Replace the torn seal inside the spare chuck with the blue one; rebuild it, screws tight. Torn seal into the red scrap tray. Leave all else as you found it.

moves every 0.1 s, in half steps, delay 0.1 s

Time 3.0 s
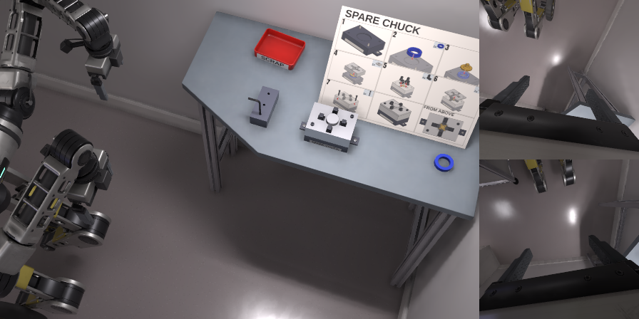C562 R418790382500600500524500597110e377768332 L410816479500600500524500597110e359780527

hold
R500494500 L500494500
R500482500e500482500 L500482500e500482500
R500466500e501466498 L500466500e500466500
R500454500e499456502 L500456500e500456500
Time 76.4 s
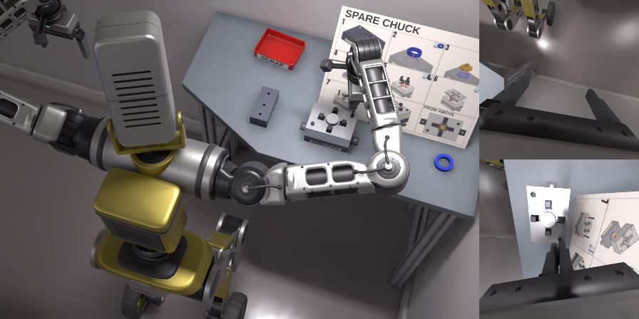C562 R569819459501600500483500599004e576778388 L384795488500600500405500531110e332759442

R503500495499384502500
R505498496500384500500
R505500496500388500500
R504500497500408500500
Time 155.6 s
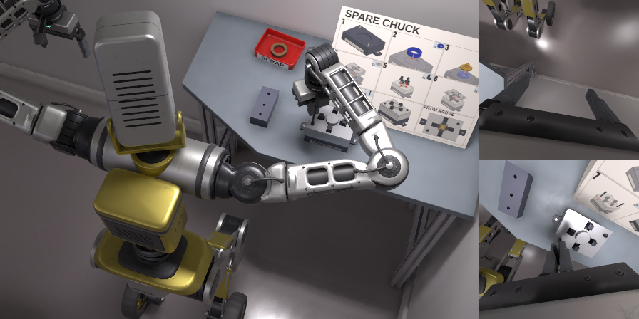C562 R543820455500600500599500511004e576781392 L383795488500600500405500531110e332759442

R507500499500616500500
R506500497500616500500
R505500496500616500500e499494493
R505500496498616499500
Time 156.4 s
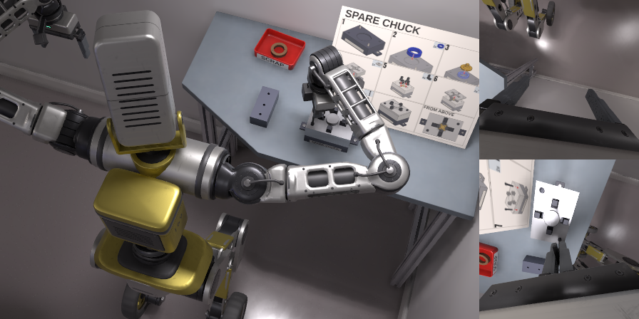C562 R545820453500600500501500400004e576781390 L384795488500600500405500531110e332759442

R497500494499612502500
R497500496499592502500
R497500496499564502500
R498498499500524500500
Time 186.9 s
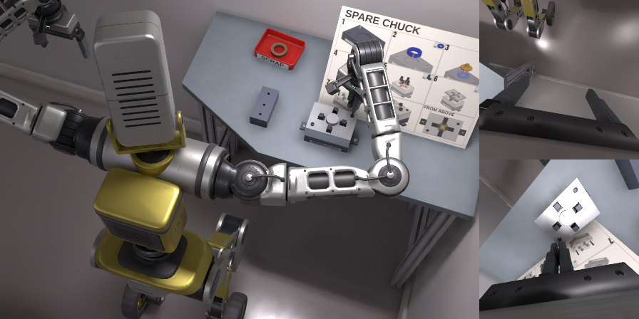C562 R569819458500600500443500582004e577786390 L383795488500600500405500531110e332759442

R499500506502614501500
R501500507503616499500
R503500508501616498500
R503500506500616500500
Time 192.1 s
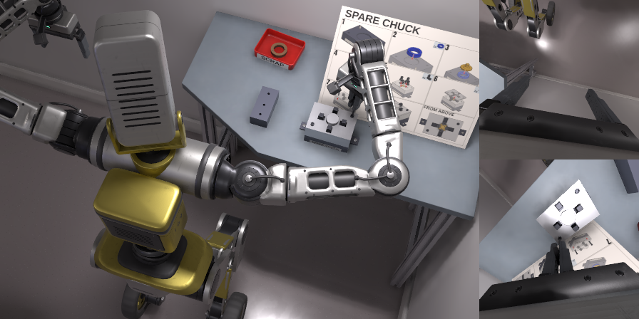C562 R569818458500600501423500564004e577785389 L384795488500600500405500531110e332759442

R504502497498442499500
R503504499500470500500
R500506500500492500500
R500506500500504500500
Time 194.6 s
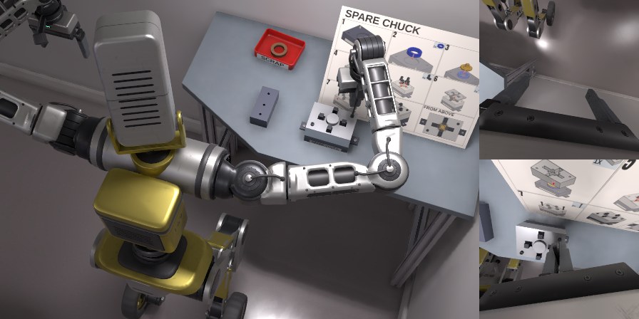C562 R571819461500600499600500496004e576785392 L384795488500600500405500531110e332759442

R506500497501616498500
R506500497500614500500
R505500496502614501500
R503500495501616498500
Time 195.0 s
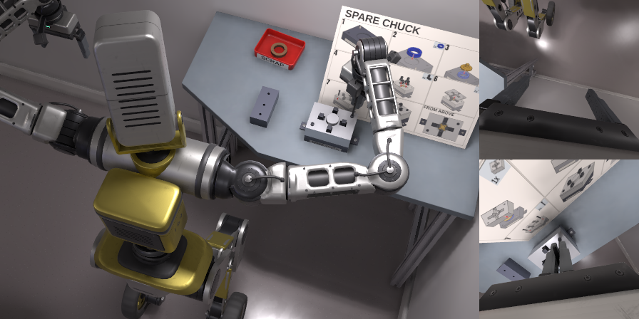C562 R572820460500600500560500420004e576784391 L383795488500600500405500531110e332759442

R501500494501616498500
R499500493500616500500
R498500495500616500500e499494493
R497500494500612500500
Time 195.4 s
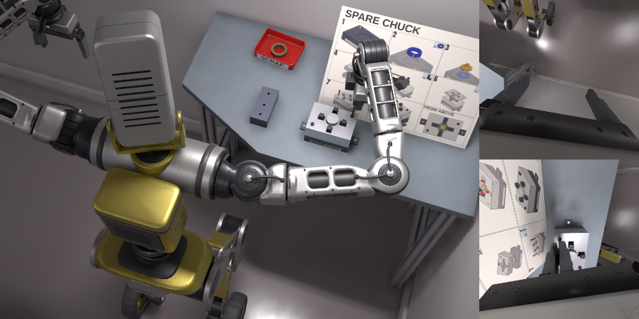C562 R572820459500600500476500403004e577785390 L383795488500600500405500531110e332759442

R497500496500592500500
R496500498500564500500
R500498500500524500500
R502496501502490501500
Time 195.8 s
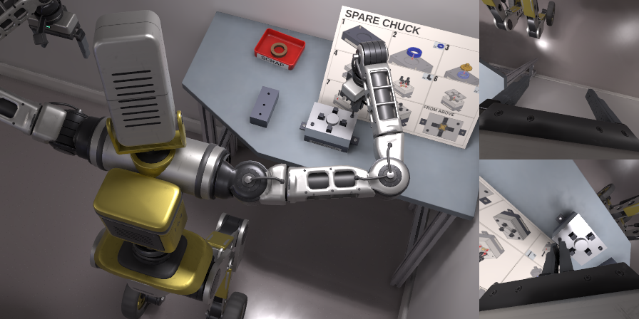C562 R572820458500600500418500442004e576784389 L384795488500600500405500531110e332759442

R502492501503484499500
R500490500501492498500
R500494500
hold
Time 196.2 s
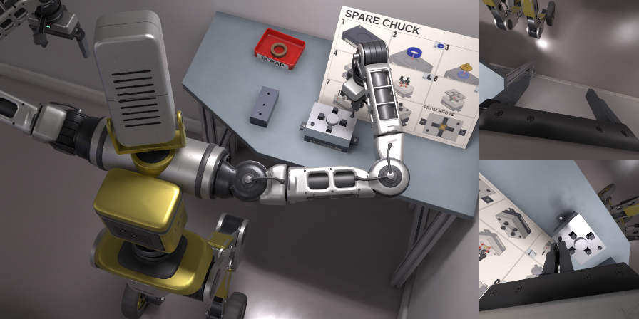C562 R572818458500600501423501436004e576784388 L383795488500600500405500531110e332759442

hold
R500500500500478500500
R501500503500454500500
R503500504500424500500
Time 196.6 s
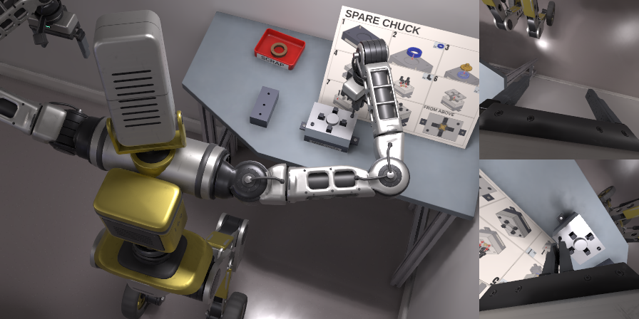C562 R572818458500600501432500427004e576784389 L383795488500600500405500531110e332759442

R503500506500398500500
R501500507500388500500
R501500507498386499500e499492506
R499498506500384500500
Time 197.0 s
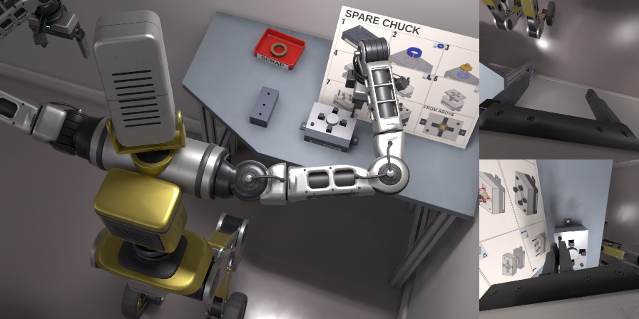C562 R572818459500600500490500400004e577785390 L384795488500600500405500531110e332759442

R496498507500384500500
R497502505500384500500
R495500504500384500500
R494500503500384500500
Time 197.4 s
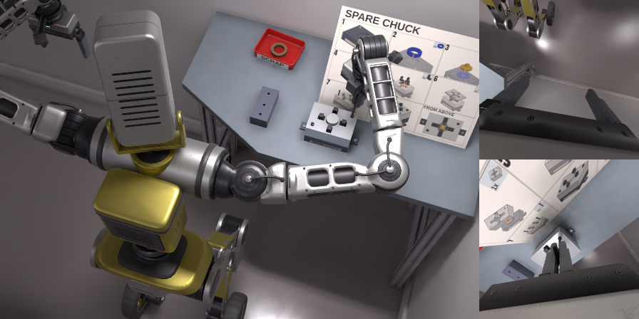C562 R572818461500600500571500430004e576784392 L384795488500600500405500531110e332759442

R492500503500384500500
R493500501500384500500e499494502
R494500499500384500500
R493498496500384500500
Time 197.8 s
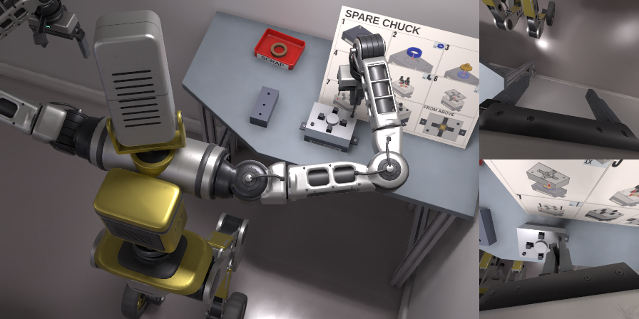C562 R570818461500600500597500522004e576784392 L384795488500600500405500531110e332759442

R494500495500384500500
R496500495499384502500
R497500494499384502500
R498500495500384500500
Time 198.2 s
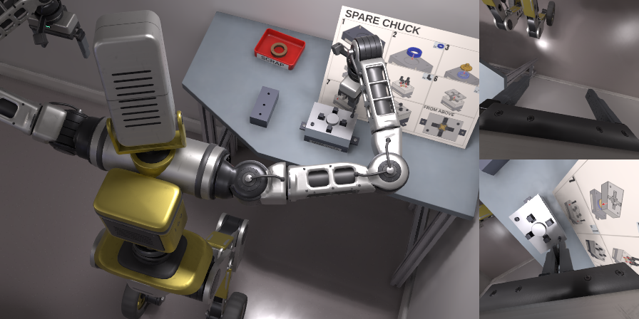C562 R569818460500600500554500584004e576785392 L383795488500600500405500531110e332759442

R499500493500384500500e500500491
R502500492500386500500
R504500493500386500500
R504500493498384499500
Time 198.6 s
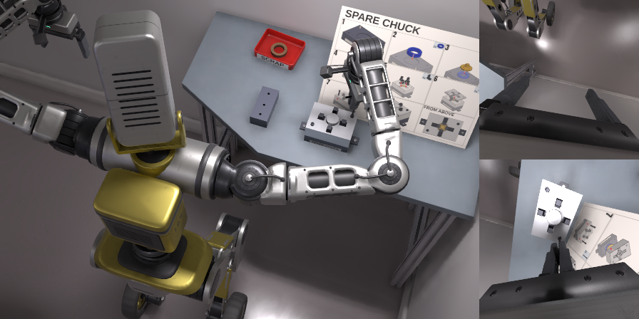C562 R569818459500600500468500595004e577785390 L383795488500600500405500531110e332759442

R505500496500388500500
R504502497500412500500
R503502499500442500500e499496497
R501504498500472500500
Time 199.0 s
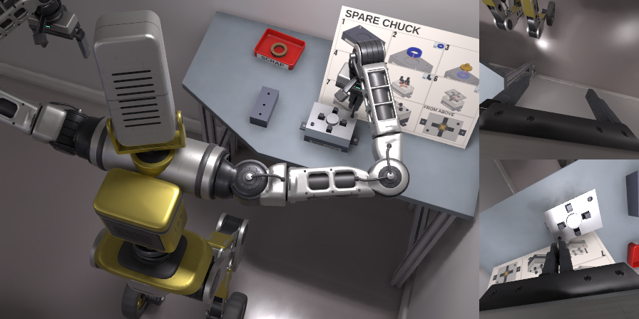C562 R570818458500600500408500539004e577786389 L384795488500600500405500531110e332759442

R500504500
R500506500500504500500
R500506500500508500500
hold
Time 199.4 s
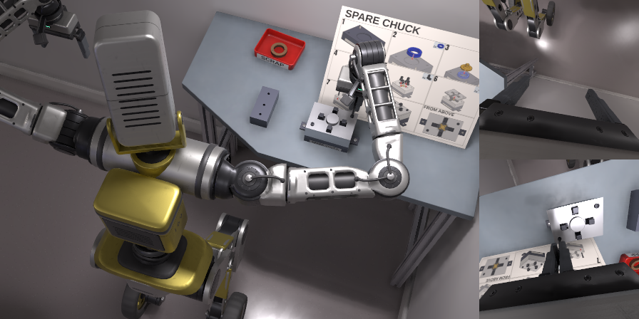C562 R570819457500600500406500534004e577786389 L384795488500600500405500531110e332759442

hold
hold
R499500502500526500500
R496500503500554500500
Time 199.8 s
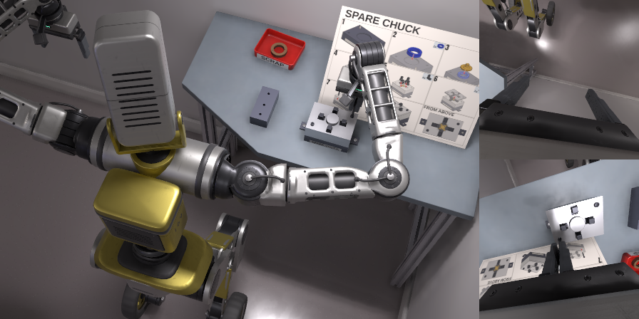C562 R570820457500600500406500535004e577786388 L383795488500600500405500531110e332759442

R495500504500582500500
R495500504500604500500
R496500507500612500500
R498500508500614500500e499492506
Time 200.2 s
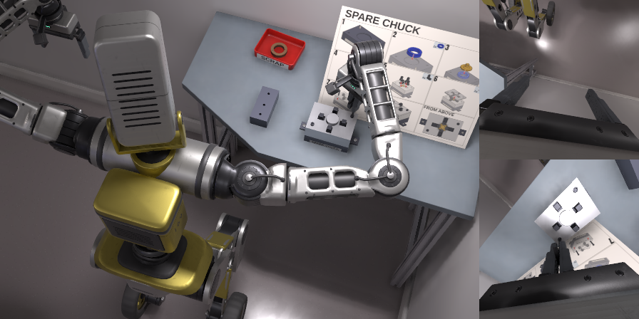C562 R569820458500600500452500588004e577786390 L383795488500600500405500531110e332759442

R498500508501616498500
R501500507503616499500
R503500506503616499500
R503500506502616501500
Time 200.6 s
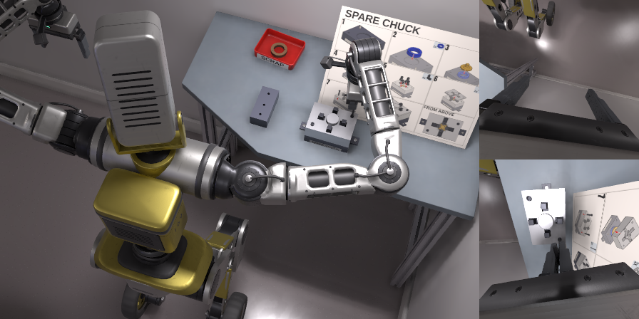C562 R569820460500600500537500593004e577785391 L383795488500600500405500531110e332759442

R504500505500616500500
R506500505500616500500e499492506
R507500504500616500500e499492502
R506500501501616498500e500498500
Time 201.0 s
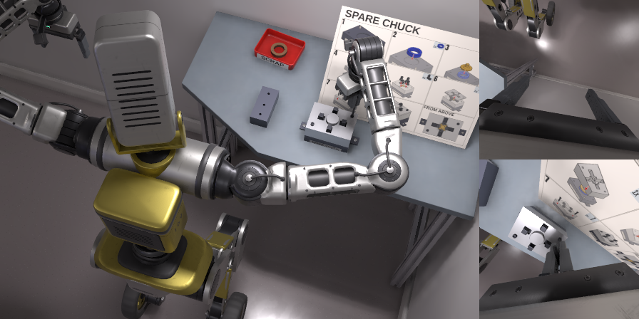C562 R570820461500600500592500540004e576785392 L383795488500600500405500531110e332759442

R507500499501616498500
R507500499500616500500
R506500497500616500500
R505500496501616498500
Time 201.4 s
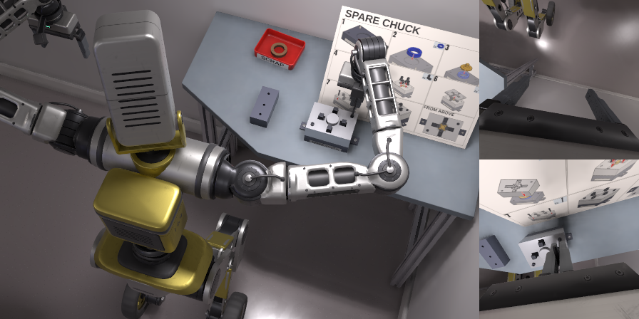C562 R571820461500600500589500453004e576785392 L383795488500600500405500531110e332759442

R503500495501616498500e499494493
R503500495500616500500
R501500494500616500500
R499500493502616501500
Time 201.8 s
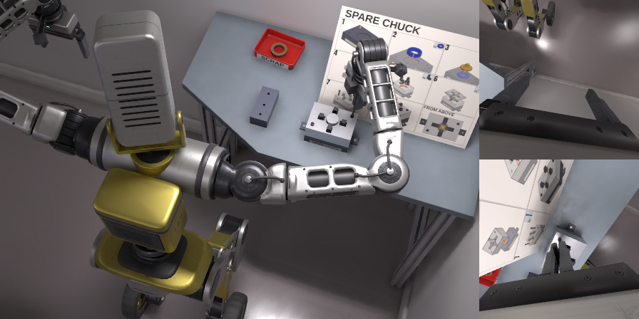C562 R572820460500600500520500402004e576784390 L383795488500600500405500531110e332759442

R498500495502616501500
R497500494500612500500
R497500496500590500500
R496500498500562500500
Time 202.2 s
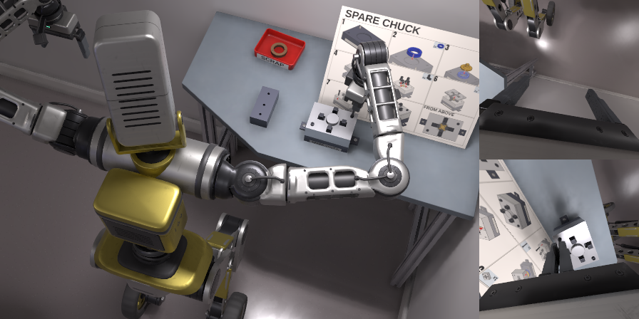C562 R572820458500600500437500422004e577785389 L384795488500600500405500531110e332759442

R498498499500524500500
R500496500500492500500
R502492501500484500500
R502490501500490500500
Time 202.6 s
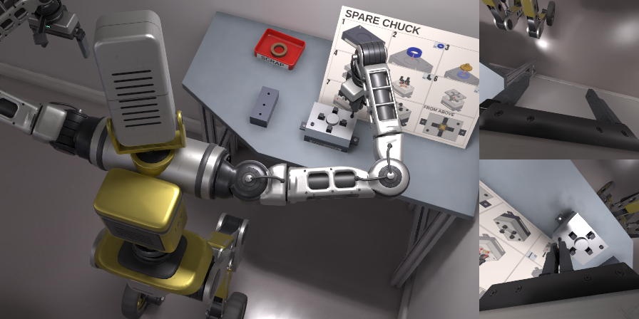C562 R572820458500600500421500439004e577785389 L384795488500600500405500531110e332759442

R500494500
hold
hold
R502500501500480500500
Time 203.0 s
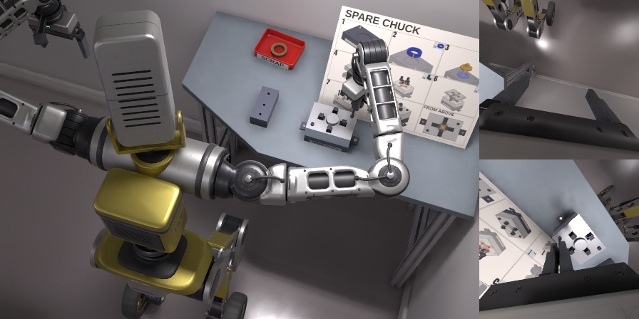C562 R572818458500600500424500435004e577785389 L383795488500600500405500531110e332759442

R503500504499456502500e499492502
R502500505499424502500
R502498505500398500500
R502500505500388500500
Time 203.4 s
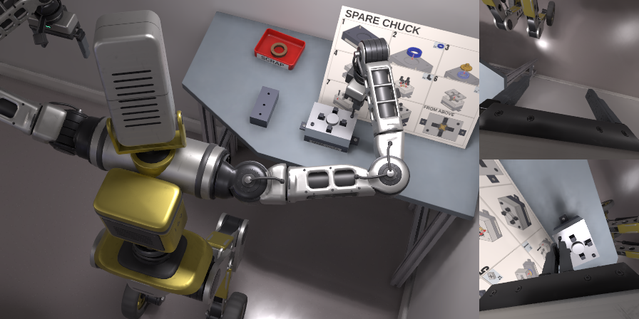C562 R572818458499600500450500414004e576784389 L383795488500600500405500531110e332759442

R501500507500384500500
R501500507500384500500
R499500506500384500500
R495500506502384501500e499494502
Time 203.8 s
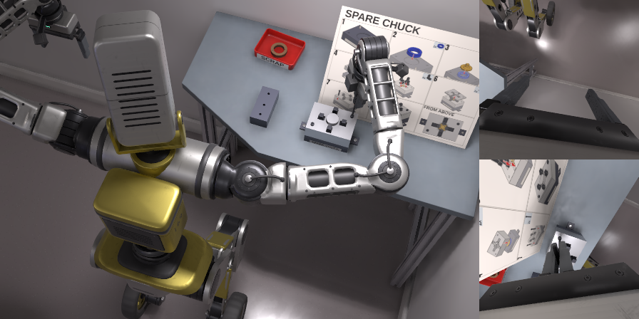C562 R572818460500600499544500410004e576785392 L383795488500600500405500531110e332759442

R493500505500384500500
R494500503500384500500
R495500502500384500500
R494500499500386500500
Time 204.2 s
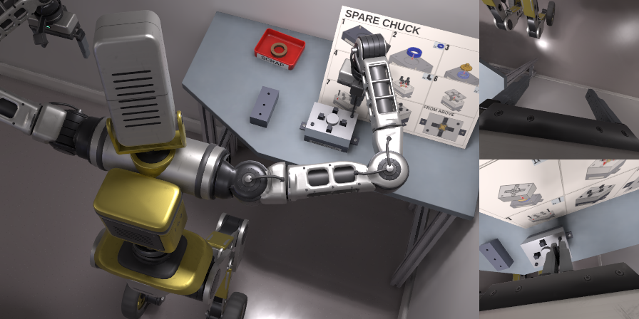C562 R571818461500600499598500478004e576784392 L383795488500600500405500531110e332759442

R494500499500386500500
R495500497500384500500
R493500496499384502500e499494497
R494500495499384502500
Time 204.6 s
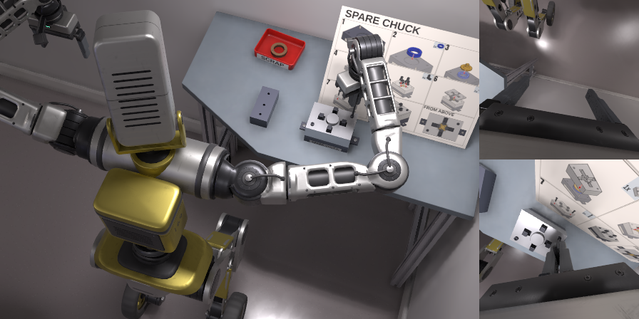C562 R570818461501600500578500562004e576784392 L384795488500600500405500531110e332759442

R497500494500384500500
R499500493500384500500
R499500493500384500500
R501500494500384500500
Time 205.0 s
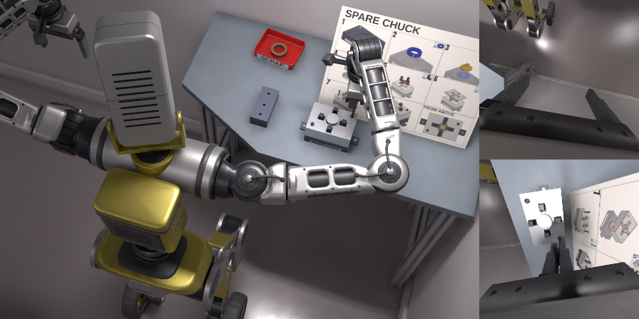C562 R569818459500600500512500599004e577785391 L384795488500600500405500531110e332759442

R503500495500384500500
R504500493500384500500
R505500494498390499500e499496493
R504500497498414499500
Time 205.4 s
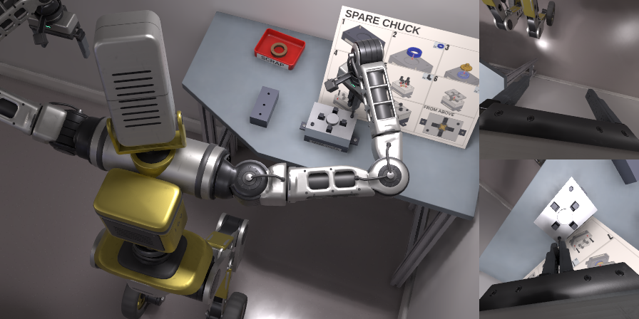C562 R570818458500600501423500564004e577785389 L384795488500600500405500531110e332759442

R503502499500442500500
R501504498500470500500
R500506500500492500500
R499506502500504500500
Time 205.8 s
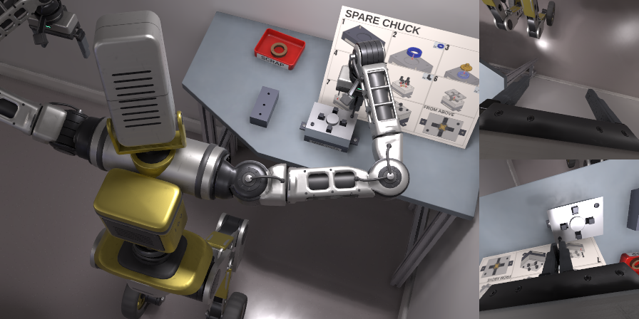C562 R570819457500600500405500532004e577786389 L384795488500600500405500531110e332759442

R500506500500508500500
hold
hold
hold
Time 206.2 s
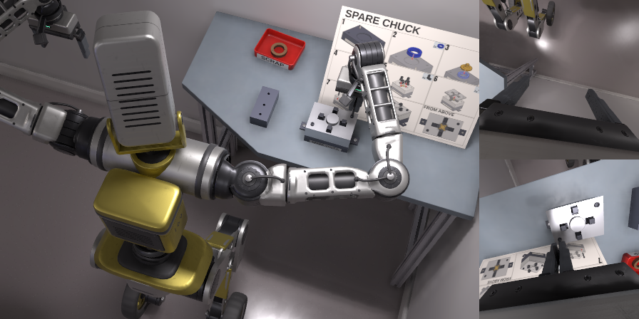C562 R570820457500600500406500535004e577786389 L383795488500600500405500531110e332759442

R499500502500520500500
R497500501500544500500
R496500503500574500500
R495500504500602500500
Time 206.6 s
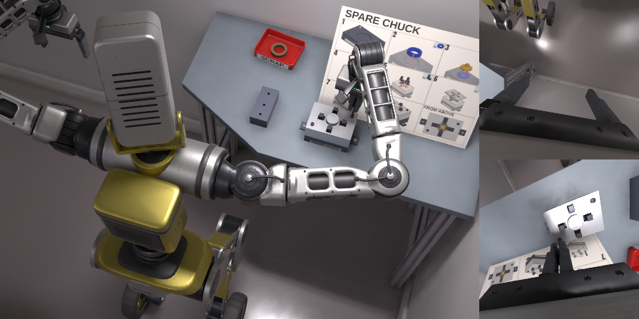C562 R570820458500600500417500556004e577786389 L383795488500600500405500531110e332759442

R496500507500614500500
R496500507500614500500
R499500506503614499500e499492502
R501500507503616499500
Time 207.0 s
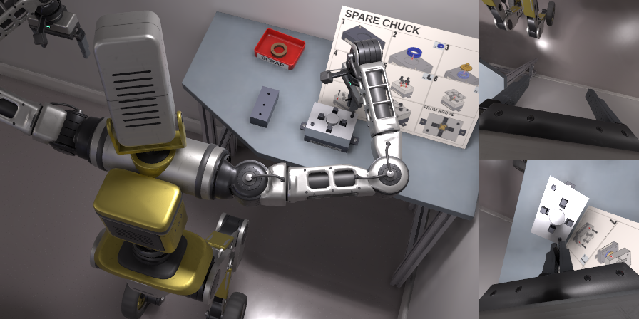C562 R569820459500600499478501597004e577786391 L384795488500600500405500531110e332759442

R503500508502616501500
R503500506500616500500
R503500506500616500500
R504500505501616498500
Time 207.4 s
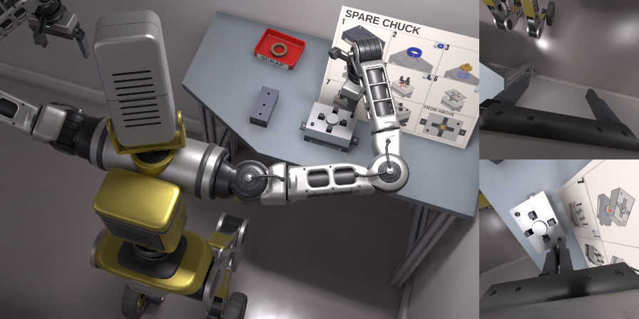C562 R569820460500600500562500579004e577785391 L383795488500600500405500531110e332759442

R507500504501616498500e499492502
R508500502500616500500
R507500499502616501500
R507500499501616498500
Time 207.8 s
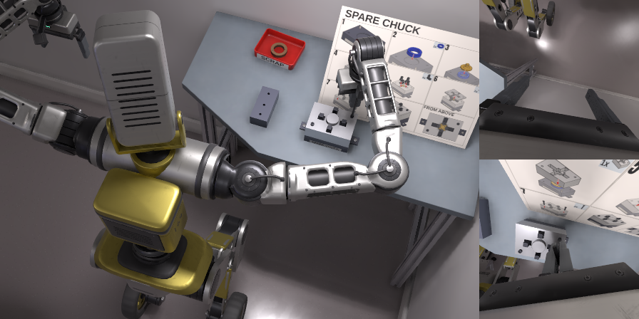C562 R571820461500600499600500501004e576784392 L383795488500600500405500531110e332759442

R506500497501616498500
R505500496500616500500
R505500496500616500500
R503500495500616500500e499494493
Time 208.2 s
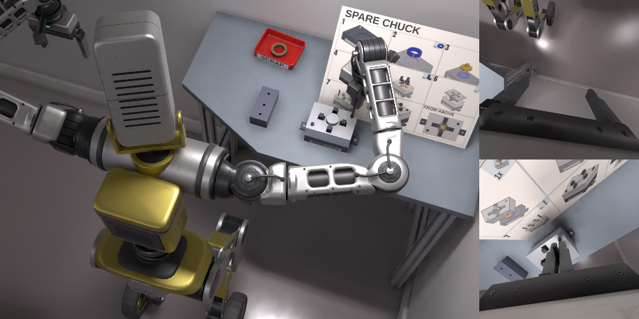C562 R572820460500600500564500423004e577785391 L384795488500600500405500531110e332759442

R501500494500616500500
R501500494500610500500
R500500496500586500500
R499500497500562500500
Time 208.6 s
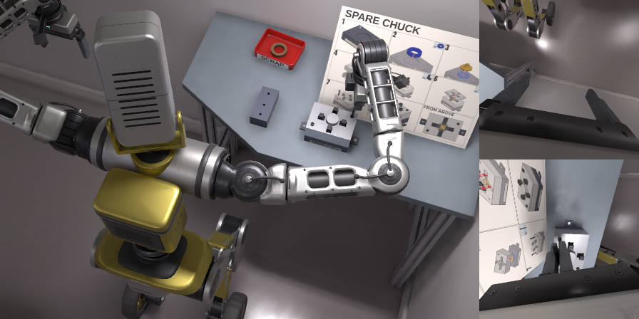C562 R572820459500600500483500401004e577785390 L384795488500600500405500531110e332759442

R499500497500556500500
R497500496500562500500
R497500496503562499500
R496500498503558499500
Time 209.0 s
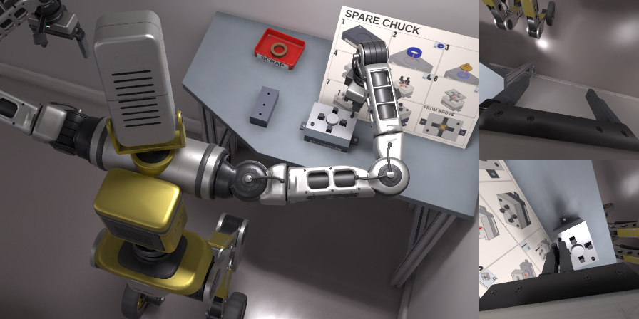C562 R572820458500600500441500419005e577785389 L383795488500600500405500531110e332759442

R498500499500554500500
R498500499500548500500
R498500499503538499500
R500500500503528499500
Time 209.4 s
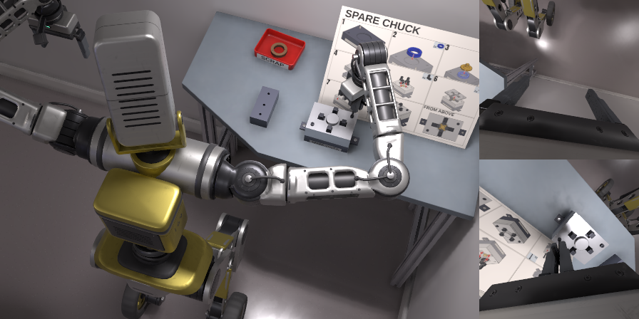C562 R571820458500600500415500447005e577785389 L383795488500600500405500531110e332759442

hold
R500500500503510499500
R500500500503508499500
hold
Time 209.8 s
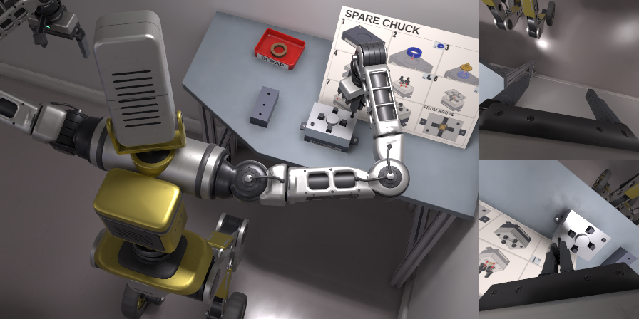C562 R571820457500600500410500457005e577785388 L383795488500600500405500531110e332759442

R502500501503502499500
R504500502503484499500
R504500502501466498500
R504496502501472498500
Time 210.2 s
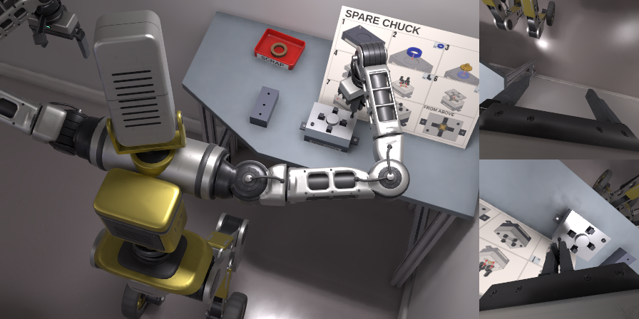C562 R571820458500600501414500449005e577786388 L383795488500600500405500531110e332759442

R502494501500486500500e499492502
R500492500
R500492500
R500496500498498499500
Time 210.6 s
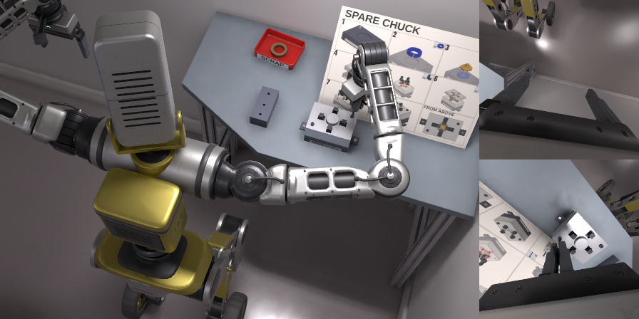C562 R572819458500600501419500441004e576784388 L384795488500600500405500531110e332759442

hold
R500500500500498500500
hold
hold
